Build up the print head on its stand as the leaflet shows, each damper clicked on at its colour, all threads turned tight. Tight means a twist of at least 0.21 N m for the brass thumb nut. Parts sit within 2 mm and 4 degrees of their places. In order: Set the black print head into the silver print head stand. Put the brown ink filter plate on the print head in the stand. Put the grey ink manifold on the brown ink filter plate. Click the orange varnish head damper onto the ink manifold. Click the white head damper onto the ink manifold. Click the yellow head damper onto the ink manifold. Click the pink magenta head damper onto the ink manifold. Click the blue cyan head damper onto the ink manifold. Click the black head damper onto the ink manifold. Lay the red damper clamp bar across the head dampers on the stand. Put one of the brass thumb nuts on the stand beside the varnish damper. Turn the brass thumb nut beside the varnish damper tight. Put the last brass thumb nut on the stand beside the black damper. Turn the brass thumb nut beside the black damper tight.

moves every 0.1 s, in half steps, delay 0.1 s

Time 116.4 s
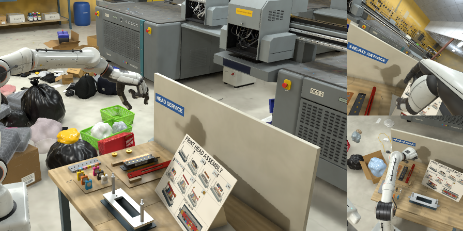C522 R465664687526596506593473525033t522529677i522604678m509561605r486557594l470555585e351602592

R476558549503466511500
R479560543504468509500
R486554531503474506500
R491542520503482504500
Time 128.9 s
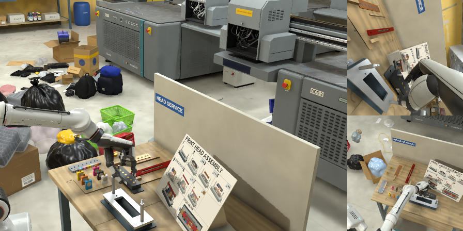C522 R461717614532583454581501558019t521539676i521594678m509564589r486562580l469560572e328639572

R497566501
R499558502
R497548501501500498500
R498530499
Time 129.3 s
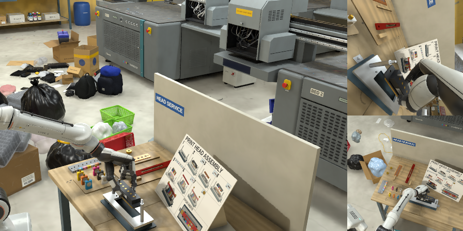C522 R461732614532582453581502558019t521539676i521594678m509564589r486562580l469560572e332638574

R498512499
hold
hold
hold
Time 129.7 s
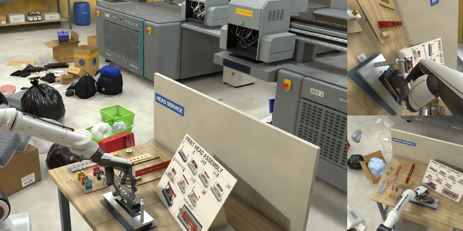C522 R461736614533582453581501558019t521539676i521594678m509564589r486562580l469560572e334638575

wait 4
R500500500
hold
hold
hold
R498500499
R498504499
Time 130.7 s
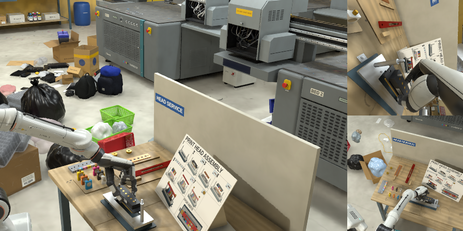C522 R461736614533582453581501558019t521539676i521594678m509564589r486562580l469560572e334638575

R498506499502498501500
R498508499503496499500
R498508499
R498508499501496498500
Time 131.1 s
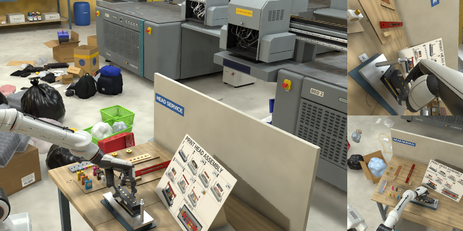C522 R461738615533582454580500559019t521539676i521594678m509564589r486562580l469560572e334638575

R500508500
R498508499
R498506499
R500506500
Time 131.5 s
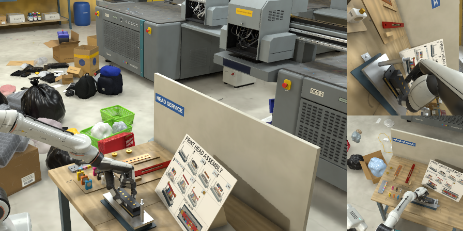C522 R461741615535582455579500561019t521539676i521594678m509564589r486562580l469560572e334638575

R500508500
R498508499
R498508499
R498510499
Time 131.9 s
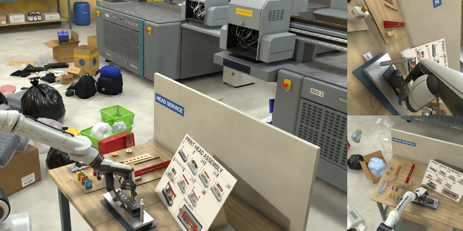C522 R461743615535582455579499561019t521539676i521594678m509564589r486562580l469560572e335638576

R501510498
R499512497
R499516497
R501498498500500500500
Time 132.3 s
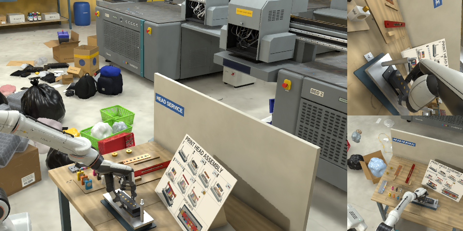C522 R461743615535582455580499561019t521539676i521594678m509564589r486562580l469560572e336638576

hold
hold
hold
hold
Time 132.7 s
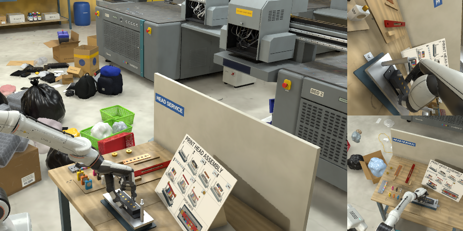C522 R461744615535582455580499560019t521539676i521593678m509564589r486562580l469560572e336638576

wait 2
R499500497502500501500
R499504497
R499508497
R499510497502498501500
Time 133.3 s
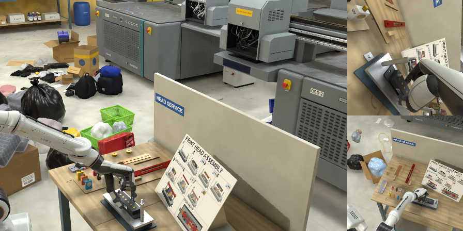C522 R461744615535583456580499560019t521539676i521593678m509564589r486562580l469560572e336638576

R500508500
R501512498
R501512498500500500500
R501498498
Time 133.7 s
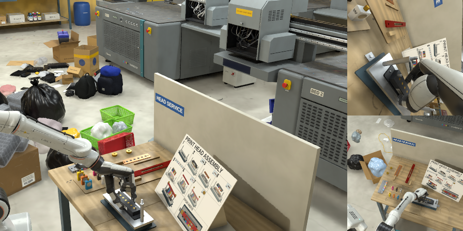C522 R461745615535583456580499561019t520539676i521593678m509564589r486562580l469560572e337638577

hold
hold
hold
hold
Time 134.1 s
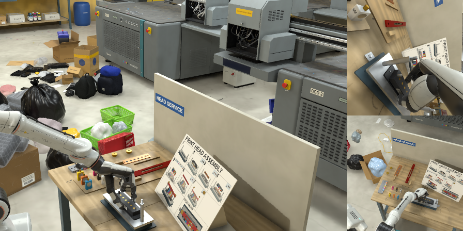C522 R461745615534583456580499560019t521539676i521594678m509564589r486562580l469560572e336638577

hold
R498500499t502524493i504478494
Rt501513498i502491499m500499502r499500500
Rt500485504i500517504m500500503r499499502l501499501
Rt499461502i499539502m500499508r500497508l502497504
R501502498t498452499i499542500m500499508r500497511l501497508
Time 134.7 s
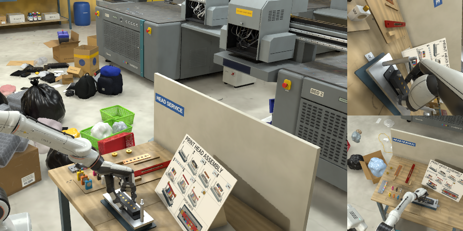C522 R461744615535583456580499561027t520534679i521601681m509564591r485561581l469559573e336638577

Rt501462496i501537495m500500509r500498507l501497509
Rt502479496i501519495m500500508l500499507
Rm500499507r500500503l501499504
Ri500504499l500500502
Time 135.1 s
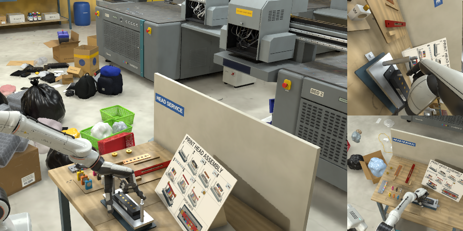C522 R461745615534583456579499561095t521487676i521644678m509563603r486558590l470556583e336638577

Rr500500503
Rr500499502
hold
hold
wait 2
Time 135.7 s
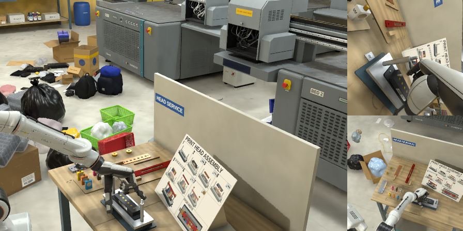C522 R461745615535583456579499561098t521485675i521646677m509562605r486557594l469556584e336638577

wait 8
R498474499t500508501i500496501
R498446504500498500500t500513501i500491501
R493430521504488497500t500516501i500488501
R490428540506478497500t500513500i500490499
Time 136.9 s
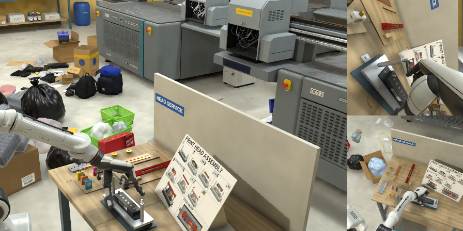C522 R461738616536583457578499562084t522495676i521638679m509562605r486557594l469556584e333638575

R487436550508472498500t500513500i500491499
R486452552508468498500t500514500i500489500
R488464548508470498500t500514500i500487500
R489472546510474498500t500505500i500487500
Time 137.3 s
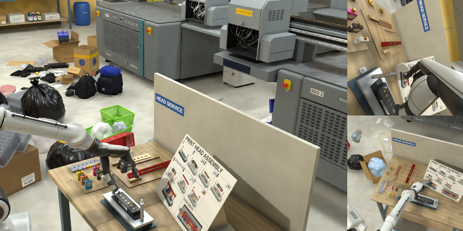C522 R458725627546583470563493578060t522512677i521625678m509562605r486557594l469556584e326639571

R492476545509474500500t500503500i500495500
R492480545509474500500t500499500i500499500
R491482547510476498500t500510500i501492500m500500498r500500498l501500499
R490484549512476499500t500502500i500498500m499500500r500500501l501500500
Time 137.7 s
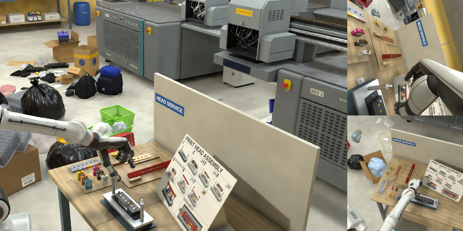C522 R457720638552584484546488588051t522516677i521616678m509562605r486557594l469556584e324640570

R489484551511474501500t500509499i500490499m500500498r500500499l501500499
R488486552511472501500t499497500i499503500m500500501r500500501l500500501
R487486559511468501500
R488488566512466502500
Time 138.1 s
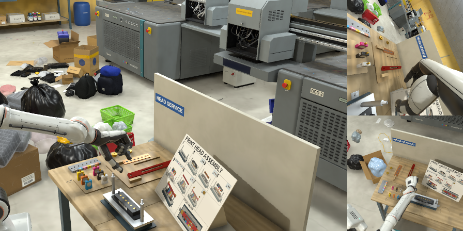C522 R454717650554584499528483594043t521522676i521610678m509562604r486557593l470556584e326639571

R488492569512464502500t500498500
R488494569512464502500
R488500569514464503500
R489510567513466505500
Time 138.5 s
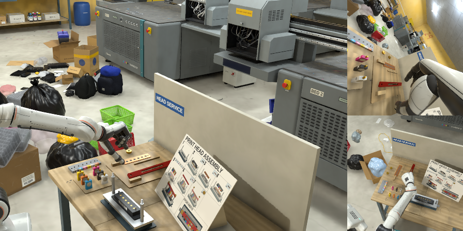C522 R451715667551584520502476597048t521519676i521614678m509562605r486557594l470556585e333638575

R489522567512468504500
R490534565511468506500
R493546548509476505500
R495550527505488503500
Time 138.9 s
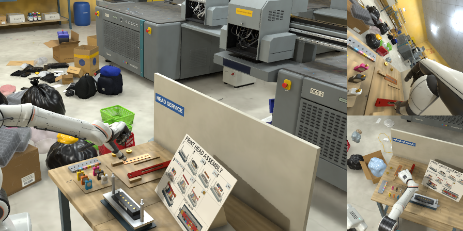C522 R449720682542583536481469593048t521519676i521614678m509562605r486557594l470556585e346638582

R494534511
hold
hold
hold
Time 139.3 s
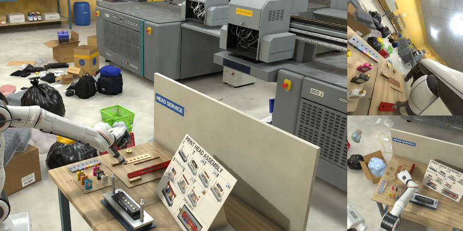C522 R448726685540583539478468592048t521519676i521614678m509562605r486557594l470556585e352639585

hold
B507504500
B520512500
R503502504 B533520500
B539524500
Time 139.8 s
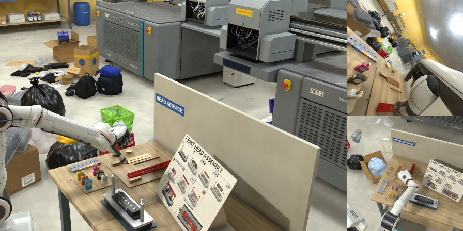C522 R451725687540583539478467592048t521519676i521614678m509562605r486557594l470556585e354639588

B537522500
B527516500
B513508500
hold
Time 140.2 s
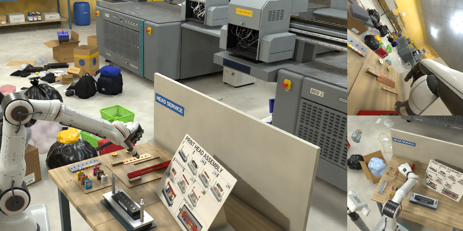C522 R463727703540583539478468592048t521519676i521614678m509562605r486557594l470556585e366639602

hold
hold
hold
hold
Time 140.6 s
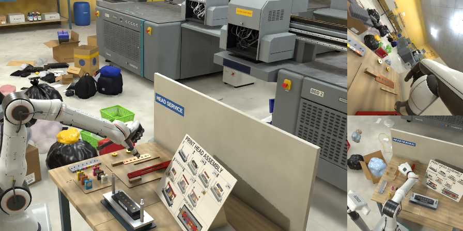C522 R462726703540583539478468592048t521519676i521614678m509562605r486557594l470556585e366639603

hold
R498504517498496504500
R495510536495490509500
R495510547492482514500
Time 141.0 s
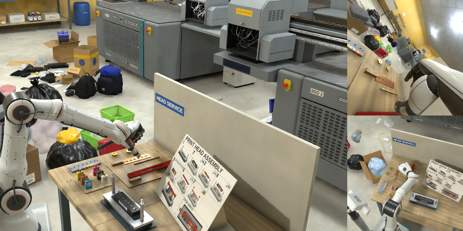C522 R462727704539584539477468592048t521519676i521614678m509562605r486557594l470556585e367640604

R497506548491476520500
R499506549489474521500
R499506549489474521500
R497506553488474523500
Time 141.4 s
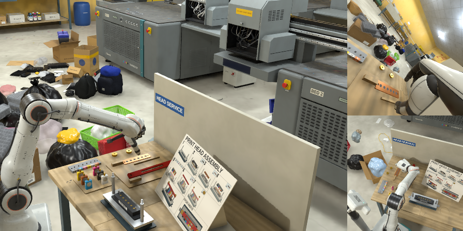C522 R461729715521591537467471590048t521519676i521614678m509562605r486557594l470556585e380644612

R498508551487474520500
R496512550485474519500
R495518547485476519500
R497530539487478516500
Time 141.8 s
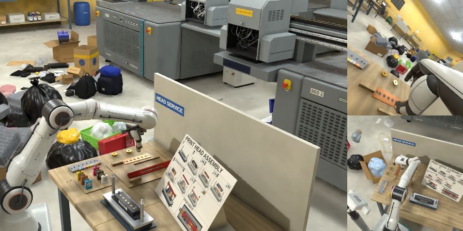C522 R459732726499596528453475585048t521519676i521614678m509562605r486557594l470556585e397655626

R497540530489482512500
R500540518494490506500
R499532506
R497516496
